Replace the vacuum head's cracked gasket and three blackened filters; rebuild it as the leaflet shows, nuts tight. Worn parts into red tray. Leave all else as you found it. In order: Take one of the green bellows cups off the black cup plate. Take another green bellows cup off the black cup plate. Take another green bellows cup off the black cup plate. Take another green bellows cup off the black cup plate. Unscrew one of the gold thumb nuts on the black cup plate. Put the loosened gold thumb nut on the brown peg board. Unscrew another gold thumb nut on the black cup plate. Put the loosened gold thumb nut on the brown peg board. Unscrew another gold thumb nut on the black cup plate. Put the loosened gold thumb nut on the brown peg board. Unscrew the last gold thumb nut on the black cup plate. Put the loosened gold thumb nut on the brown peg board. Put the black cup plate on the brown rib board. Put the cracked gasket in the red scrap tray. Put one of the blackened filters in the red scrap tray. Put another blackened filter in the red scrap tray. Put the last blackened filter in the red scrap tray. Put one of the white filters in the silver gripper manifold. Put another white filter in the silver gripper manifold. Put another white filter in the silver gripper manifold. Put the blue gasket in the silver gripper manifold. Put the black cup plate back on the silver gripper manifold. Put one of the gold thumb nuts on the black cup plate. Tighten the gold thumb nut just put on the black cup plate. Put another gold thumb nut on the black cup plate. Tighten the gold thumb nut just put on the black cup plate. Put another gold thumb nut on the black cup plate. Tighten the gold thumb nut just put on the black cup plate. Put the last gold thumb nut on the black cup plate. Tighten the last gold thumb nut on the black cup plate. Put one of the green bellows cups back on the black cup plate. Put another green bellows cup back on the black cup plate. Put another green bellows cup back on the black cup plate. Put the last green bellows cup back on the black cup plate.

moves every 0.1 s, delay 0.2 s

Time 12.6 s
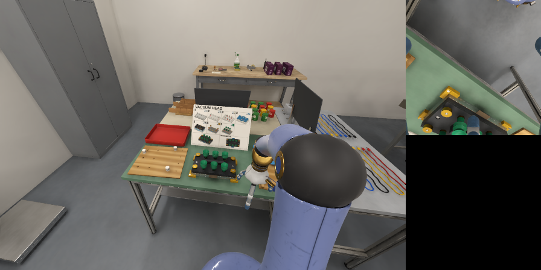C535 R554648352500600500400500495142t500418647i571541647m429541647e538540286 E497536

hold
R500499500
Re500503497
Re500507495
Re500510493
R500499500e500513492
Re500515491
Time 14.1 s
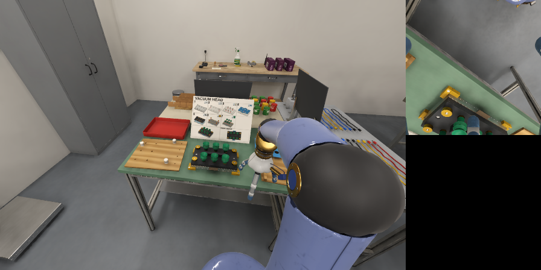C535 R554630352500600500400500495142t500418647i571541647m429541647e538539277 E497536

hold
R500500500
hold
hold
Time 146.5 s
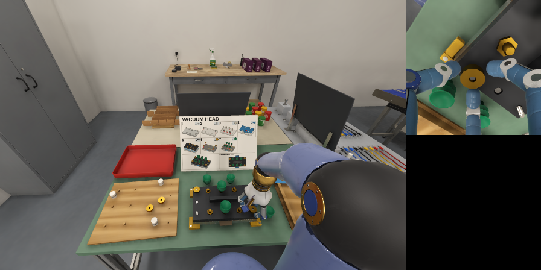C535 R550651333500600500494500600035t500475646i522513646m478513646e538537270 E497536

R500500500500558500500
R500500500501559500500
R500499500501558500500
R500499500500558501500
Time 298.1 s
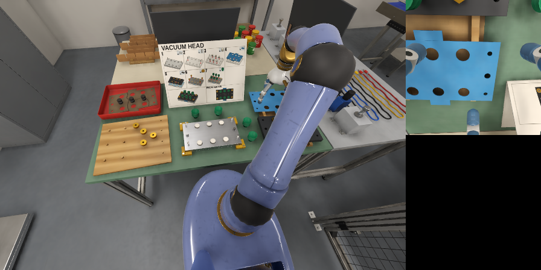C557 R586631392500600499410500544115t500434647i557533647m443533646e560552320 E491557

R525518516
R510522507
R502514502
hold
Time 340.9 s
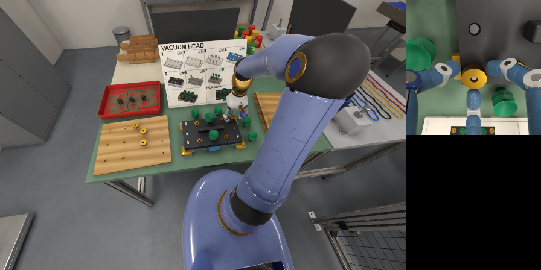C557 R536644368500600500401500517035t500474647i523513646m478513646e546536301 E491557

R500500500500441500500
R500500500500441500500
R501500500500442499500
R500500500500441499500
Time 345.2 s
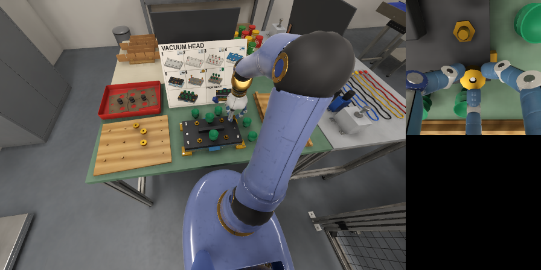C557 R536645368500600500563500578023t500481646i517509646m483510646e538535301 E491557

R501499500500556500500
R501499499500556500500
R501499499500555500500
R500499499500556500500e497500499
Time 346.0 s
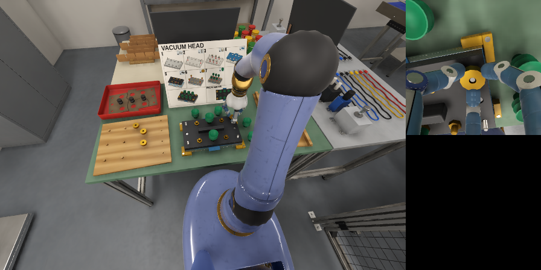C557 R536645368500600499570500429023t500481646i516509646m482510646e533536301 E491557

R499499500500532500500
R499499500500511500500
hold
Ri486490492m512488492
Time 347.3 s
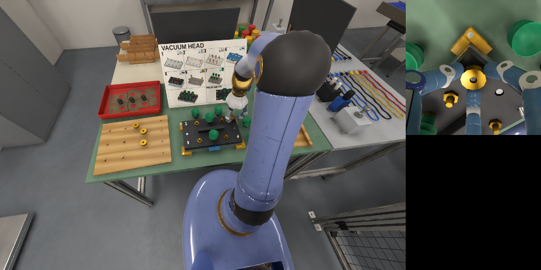C557 R536645368500600499553500415029t500478647i519511647m480512646e533536301 E491557

R501500500500442500500t500499500m499500500
R500499500500440500500t500499500i501500501
R500499500500441500500i501500501e510500499
R500500500500442500500
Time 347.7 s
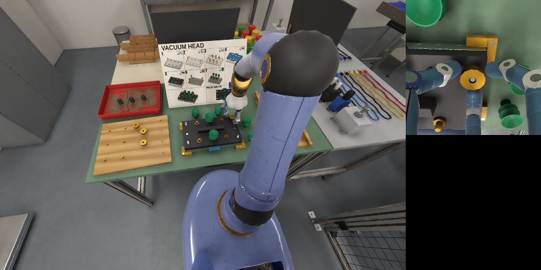C557 R536645368501600500599499488034t500475647i521513646m478512646e535535301 E491557

R501500500500441500500
R500500500499441500500
R500500500499441500500
R500500500500440500500
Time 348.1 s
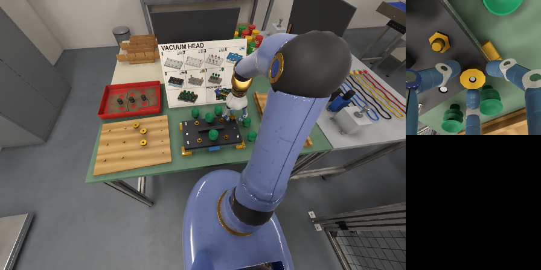C557 R536645368500600500572500569035t500474647i522513647m478513646e539536301 E491557

R500500500500441500500
R500500500500442499500
R500500500500441499500
R500500500500441500500e512502501
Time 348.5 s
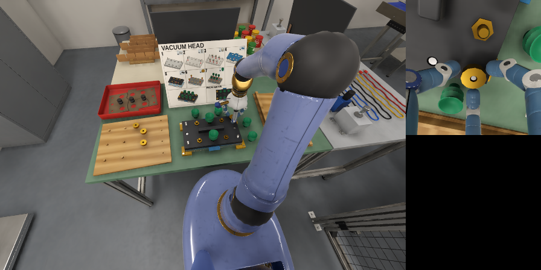C557 R536645368500600500491500600035t500474647i522513647m478513646e542536301 E491557

R501500500499441500500
R501499500499441500500
R499499500500441499500
R500500500500441499500
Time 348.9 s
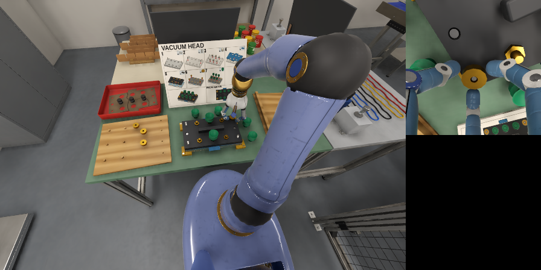C557 R536645368500600500417500556035t500474647i522513647m478513646e546536301 E491557

R500501500500440500500
R500500500499441500500
R500500500500442500500e516504501
R500500500500440500500
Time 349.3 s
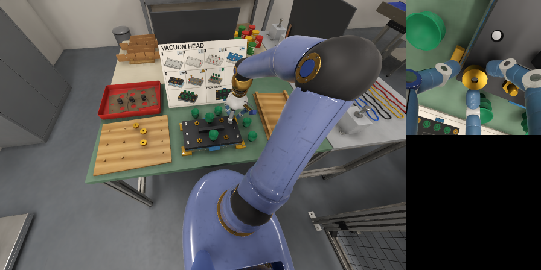C557 R536645368500600500405500470035t500474647i522513647m478513646e551537301 E491557

R501500499500440500500
R500500500500442499500
R500500500500441499500
R500500500499445500500e529514504
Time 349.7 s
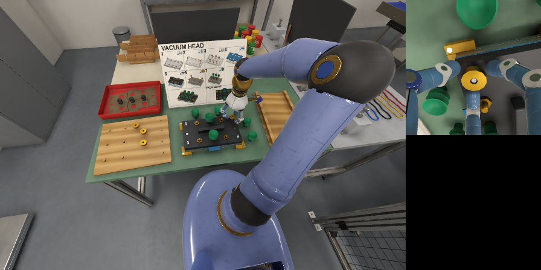C557 R536645368500600500464500407035t500474647i522513647m478513646e558540302 E491557

R500500500499466500500
R501500501500488500500e512506501
hold
hold
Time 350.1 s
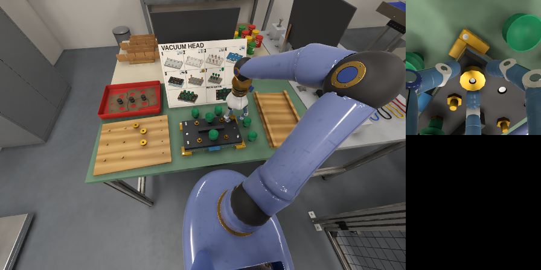C557 R536644368500600499527499404035t500474647i522513647m478513646e566544303 E491557

hold
hold
Rt500506500i495497500m504498500
hold
hold
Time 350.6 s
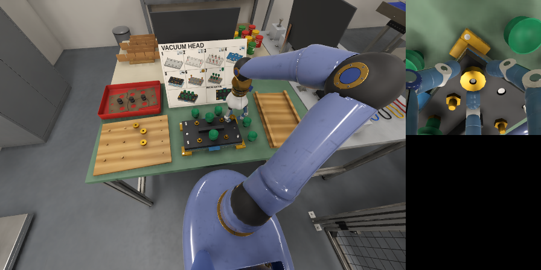C557 R536644368500600500527500404035t500474647i522513647m478513646e566544303 E491557

Rt500506500i495497500m500501500
Rt500501500i495497500
Rt500505498i494497497m506496498
Rt500508496i490494494m512492495
Rm511494496
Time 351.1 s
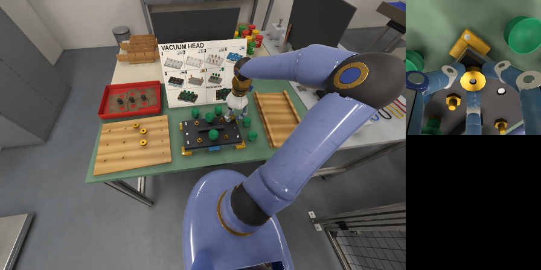C557 R536644368500600500527500404025t500481647i517510647m480511646e566544303 E491557

R500500500500512500500t500509496i489494494m511494495
R500499500500535500500
R500499500501551500500m510493495
R499499500501556500500t500509496i488494494m511492495
R500499500500555500500t500510495i486493493m512491494
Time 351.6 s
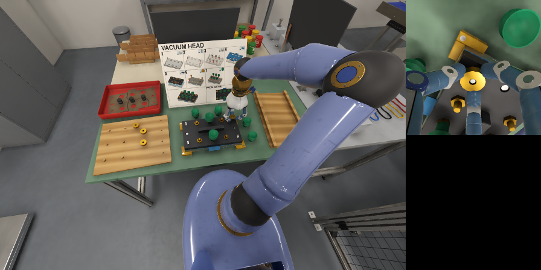C557 R536645368500600499492499400023t500481646i517509646m482512646e561541302 E491557

R500499500500555500500t500512494i484492491m514490492
R500499501501556500500i483491491
R499499501501557500500
R499499501501556500500
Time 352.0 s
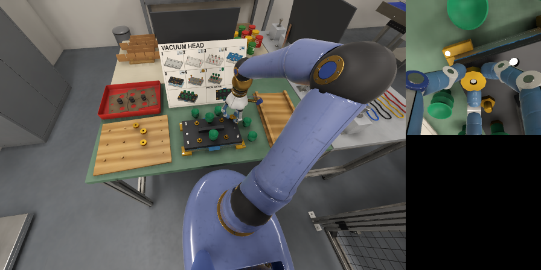C557 R536645368500600500420500440023t500482646i517509646m482512646e554538301 E491557

R500499502501556500500
R500499502500556501500
R500499502500556501500
R501499502501557500500i482493491m513489493
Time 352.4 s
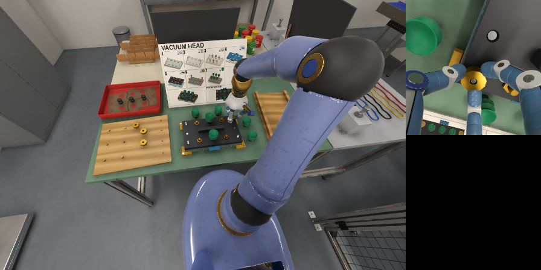C557 R536645368500600500402500520023t500482646i517508646m483512646e548537301 E491557

R501499502501556500500
R501499502500556500500
R502499502500556500500
R502499501501556500500
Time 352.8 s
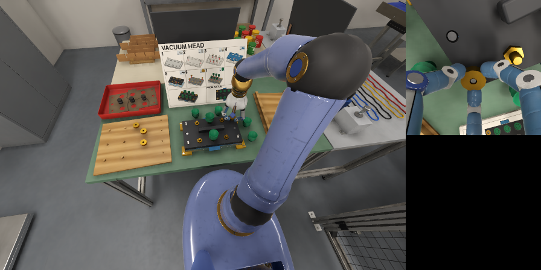C557 R536645368500600500450500587023t500481646i518508646m483511646e544536301 E491557

R502499501501556500500i482494491m512489493
R502499501500556500500e496499501
R502499500500556500500
R502499500500557500500
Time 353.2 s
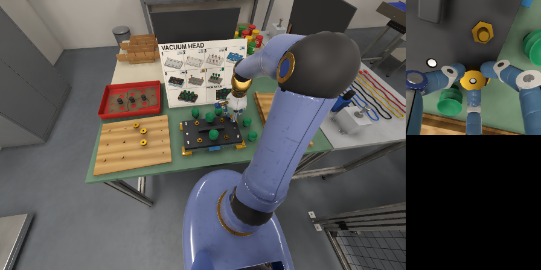C557 R536645368500600500532500595023t500481646i517508646m483511646e541536301 E491557

R502499500500557500500
R502499500500556500500
R502499499500557500500
R501499499500556500500
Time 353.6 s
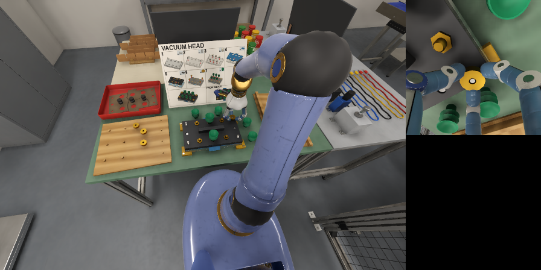C557 R536645368500600500592500539023t500481646i517508646m482510646e538536301 E491557

R501499499500555500500
R500499499500557500500
R500499499500557500500
R500499499500555500500
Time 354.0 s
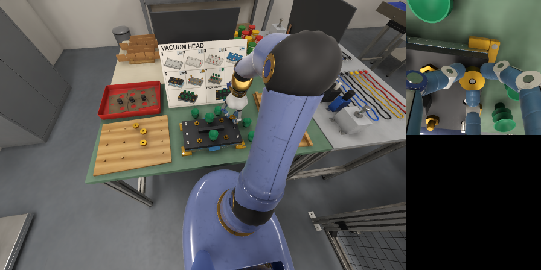C557 R536645368500600500590500456023t500481646i516509646m482510646e534536301 E491557

R500499499500556500500
R499499499500543500500
R499499500500520500500t501513494i484492491
R499499500500506500500
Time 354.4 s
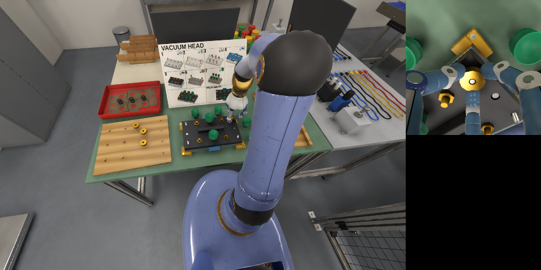C557 R537645368500600500529500404023t500481646i516509646m481510646e532536301 E491557

hold
hold
R499499500500498500500t500506497i492496496m507495496e504500500
R499499500500496500500t500501500i499500500m501500500
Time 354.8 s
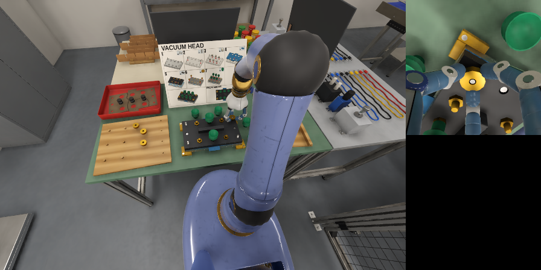C557 R537645368500600500518500402023t500481646i516509646m481510646e531536301 E491557

R499499500500491500500t500499500i501500500m499500500
R499499500500483500500t500498500i501501500m499501500
R499499500500465500500t500498500i501500500m498501500
R500500500500449499500t500497500i502501500m498502500
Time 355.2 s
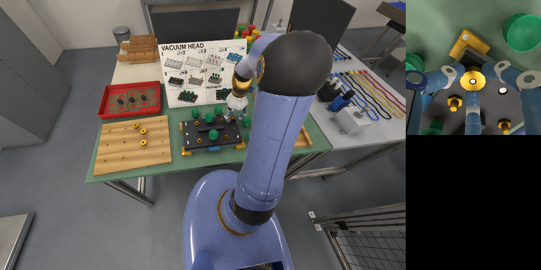C557 R536645368500600500527500404026t500480647i518510647m480511646e533536301 E491557

R500500500500443499500t500497499i503501499m498501500
R500500500500441500500
R501500500500441500500t500498500i503502500
R501500500500441500500m500501500
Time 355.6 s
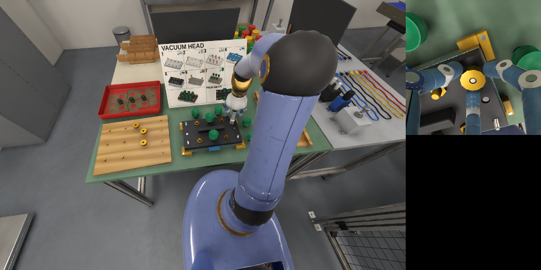C557 R536645368500600500585500448031t500476646i520511646m478512646e535536301 E491557

R500499500500441500500
R500499500500441499500t500499500m500501500
R500500500500441499500e510501500
R500500500499441500500
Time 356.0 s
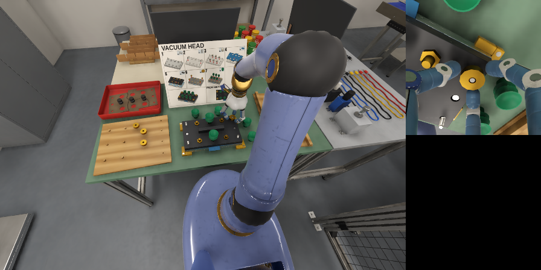C557 R536645368500600500594500534034t500475646i522512646m478513646e537535301 E491557

R501500500499441500500
R500500500500441500500
R500500500500441500500
R500500500500440499500
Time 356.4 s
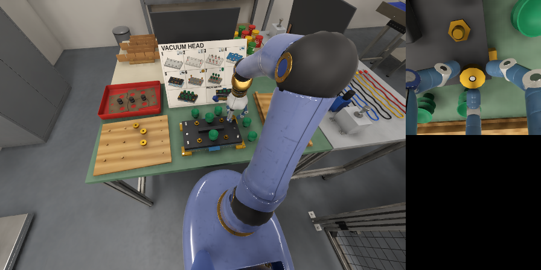C557 R536645368500600500533500594035t500474646i522512646m478513646e541536301 E491557

R500500500499441499500
R500500500499441500500
R500500500500442500500
R500500500500441500500e513502500
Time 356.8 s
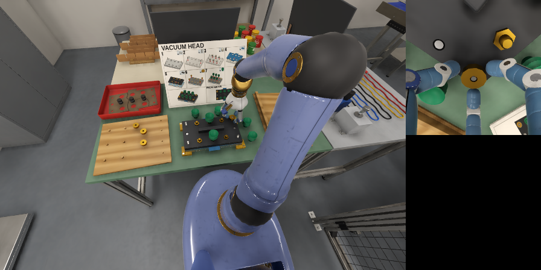C557 R536645368500600500447500585035t500474646i522512646m478513646e545536301 E491557

R500500500500441500500
R501500500500441499500
R500499499500440499500
R500500499499441500500
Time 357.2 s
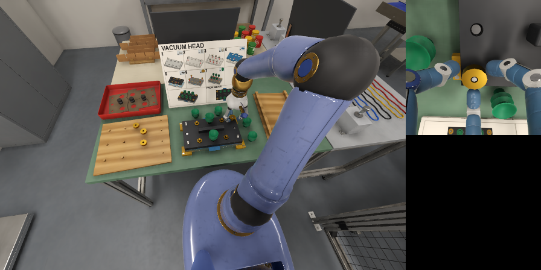C557 R536645368499600500401499512035t500474646i522512646m478513646e550537301 E491557

R500500500499441500500e518506502
R500500501500441500500
R500500500500441500500
R500500500500441499500
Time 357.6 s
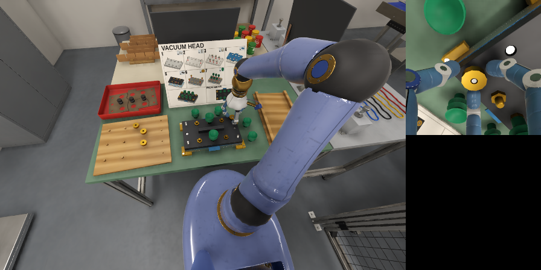C557 R536645368500600500428499430035t500474646i522512646m478513646e557539302 E491557

R500500500500441499500
R500500500500446500500e526512504
R501500500500467500500
R501500500500488500500
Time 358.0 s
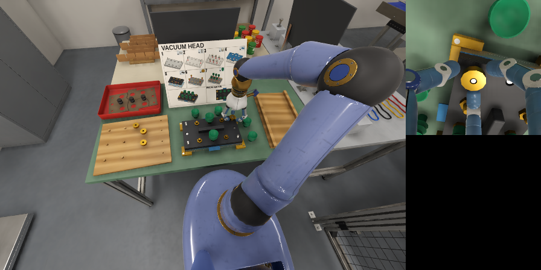C557 R536645368500600500509500400035t500474646i522512646m478513646e566543303 E491557

hold
hold
Rt500502500i498499500m502499500
Rt500504500i496498500m504497500
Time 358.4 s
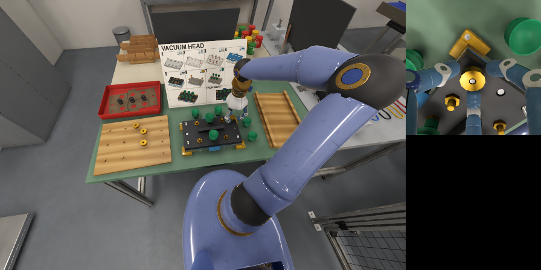C557 R536645368500600500528500404035t500474646i522512646m478513646e568544303 E491557

hold
Rt500504500i496498500m504497500
Rt500504500i496498500m499500500
Rt500504500i496498500m499500500
Rt500499500i496498500
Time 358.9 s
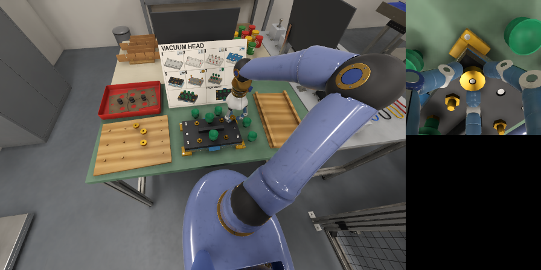C557 R536645368500600500528500404027t500478646i518510647m481511647e568544303 E491557

Rt500502499i496498498m506496498
Rt500507497i491495495m513493495
Rt500510496i489493493m514492494
R500500500500504500500i489494494m512493494
R500500500500524500500t500508497
R500500500500544500500
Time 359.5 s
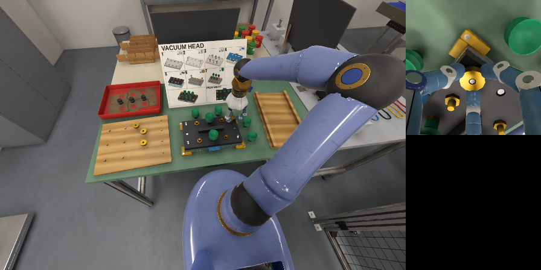C557 R536645368500600500526500403023t500480646i516508646m482511647e567544303 E491557

R500499500501554500500t500508496i488495494m512492494
R500499500501557501500t500509496i486494493m513491493
R500500501500557501500t500511495i484493492m515490492
R500500501500556500500i483493491m516489491
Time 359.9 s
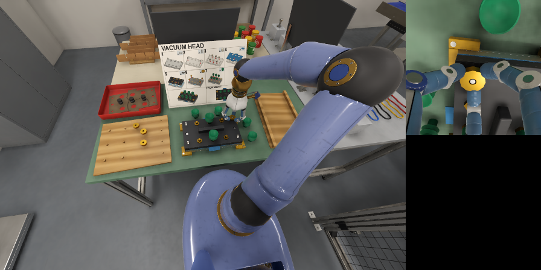C557 R536645368500600500453500412023t500481646i516508646m482511646e559540302 E491557

R500499501500557500500
R500499501500556500500
R500499502501556500500
R500499502501557500500
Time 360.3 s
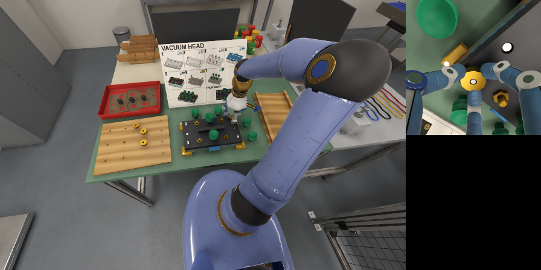C557 R536645368499600500403499477022t500482646i516509646m483512646e552538301 E491557

R500499502500556500500i483494492m514488492
R501499502500556500500
R501499502501556500500e493499499
R501499501501556500500
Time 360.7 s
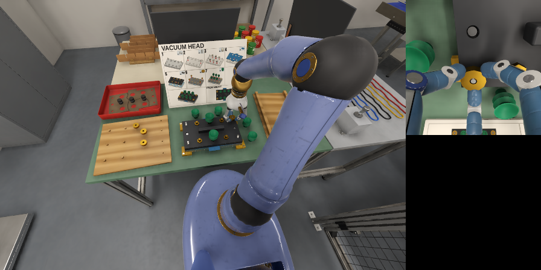C557 R536645368500600500419500558022t500481646i517508646m483511646e546537301 E491557

R502499501500557500500i481494491
R502499501500556500500
R502499501501557500500
R502499501501557500500
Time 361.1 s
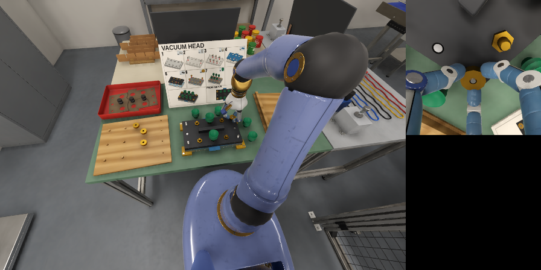C557 R536645368500600500489500599022t500481646i517508646m483511646e543536301 E491557

R502499501500556500500
R502499500500556500500i482496492
R502499500500556500500
R502499499500557500500
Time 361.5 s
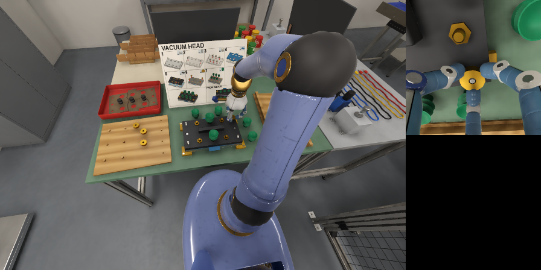C557 R536645368500600500568500573022t500480646i516508646m482510646e540536301 E491557

R502500499500556500500
R501500499500556500500
R501499499500556500500
R501499499500557500500
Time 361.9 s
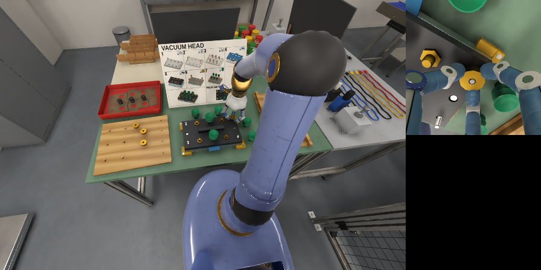C557 R536645368500600500600500497022t500481646i516509646m482510646e536536301 E491557

R500499499500557500500e497500499
R500499499500556500500
R500499499500556500500
R499499499500552500500
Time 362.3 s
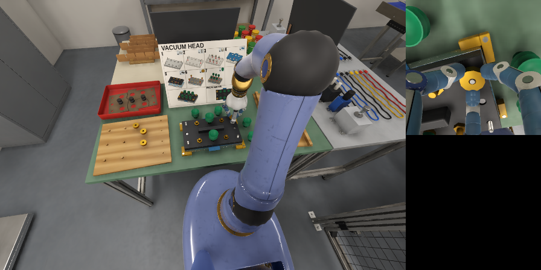C557 R536645368500600500563500423022t500481646i515509646m481510647e534536301 E491557

R499499499500533500500
R499499500500512500500
hold
Rt501511495i484494492m517490491
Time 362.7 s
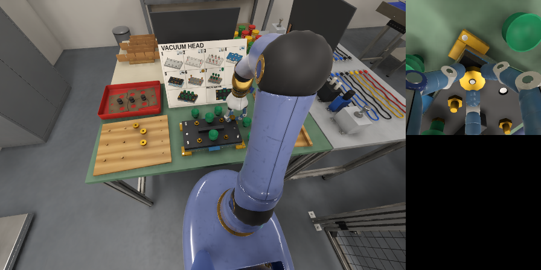C557 R537645368500600500518500402022t500481646i515509646m482510647e532536301 E491557

Rt501509496i488495494m513492493
Rt500503499i496498498m504497498
R499499500500496500500t500499500i500501500m499500500
R499499500500491500500t500499500i501501500m499500500
R499500500500483500500t500498500i501501500m498501500
R499500500500468500500t500498500i501501500m498501500
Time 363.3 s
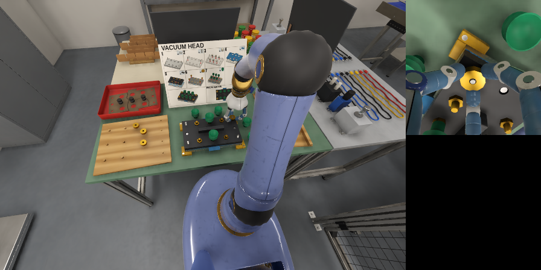C557 R536645368500600500521500402025t500480646i517510647m480511647e532536301 E491557

R500500500500453500500t500496500i503501500m497502500
R501500500500446500500
R501500500500446500500t500499500
R500500500500445499500t500499500i503501500
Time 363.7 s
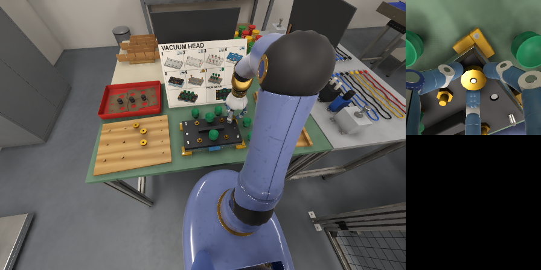C557 R536645368500600500569500427031t500476646i519512647m478512647e534536301 E491557

R500500500500445499500
R500499500500445500500
R501499500500446500500t500499500
R500500500500446500500e510500500
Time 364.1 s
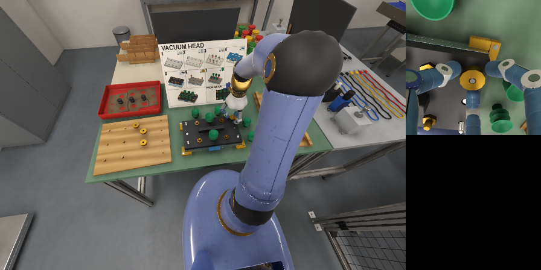C557 R536645368501600500600499502035t500475646i522512647m477513647e537536301 E491557

R500500500499445500500
R501500500499445500500
R500500500500445500500
R500500500500446500500
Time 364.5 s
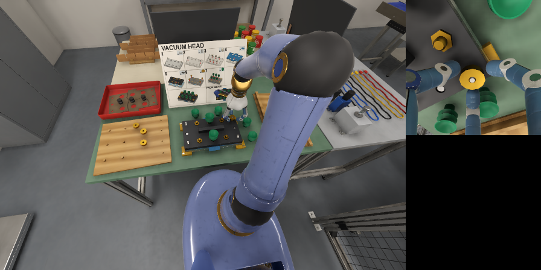C557 R536645368500600500566500575036t500474646i522513647m477513647e540536301 E491557

R500500500500446499500
R500500500500446499500
R500500499500449500500
R500500500499468500500
